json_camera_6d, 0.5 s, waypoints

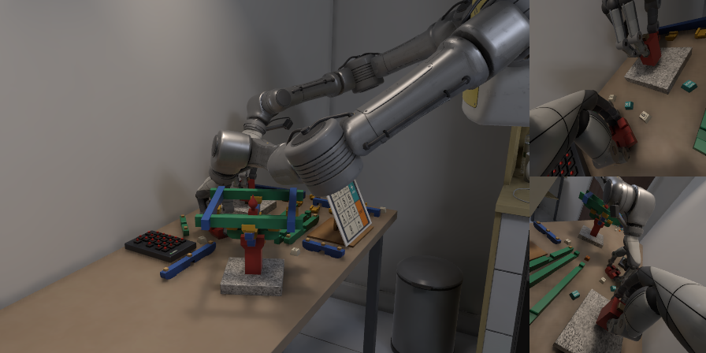R -50 20 1402, -3 97 23, -50 19 -85, 27, tips 15 28 134, 26 72 135, 7 72 135, -11 47 60. L -110 126 1258, 9 98 18, 61 9 -79, 41, tips 14 -21 134, 26 -78 135, 7 -79 135, -11 -47 60. Base. Camera 1288, 0 -96 -29
{"right": {"position": [-0.050, 0.020, 1.402], "rotation": [0.868, 0.136, -0.477, -0.496, 0.189, -0.848], "gripper": 0.027, "thumb": [0.015, 0.028, 0.134], "index": [0.026, 0.072, 0.135], "middle": [0.007, 0.072, 0.135], "ring": [-0.011, 0.047, 0.060]}, "left": {"position": [-0.110, 0.126, 1.258], "rotation": [0.791, -0.180, 0.585, 0.606, 0.089, -0.791], "gripper": 0.041, "thumb": [0.014, -0.021, 0.134], "index": [0.026, -0.078, 0.135], "middle": [0.007, -0.079, 0.135], "ring": [-0.011, -0.047, 0.060]}, "base": [0.000, 0.000, 0.000]}

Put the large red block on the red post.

{"right": {"position": [-0.049, 0.031, 1.406], "rotation": [0.868, 0.138, -0.477, -0.495, 0.164, -0.853], "gripper": 0.012, "thumb": [0.013, 0.043, 0.131], "index": [0.025, 0.065, 0.133], "middle": [0.006, 0.066, 0.133], "ring": [-0.011, 0.046, 0.060]}, "left": {"position": [-0.110, 0.126, 1.258], "rotation": [0.791, -0.180, 0.585, 0.606, 0.090, -0.790], "gripper": 0.026, "thumb": [0.015, -0.036, 0.131], "index": [0.025, -0.071, 0.134], "middle": [0.007, -0.072, 0.133], "ring": [-0.011, -0.047, 0.060]}, "base": [0.000, 0.000, 0.000]}
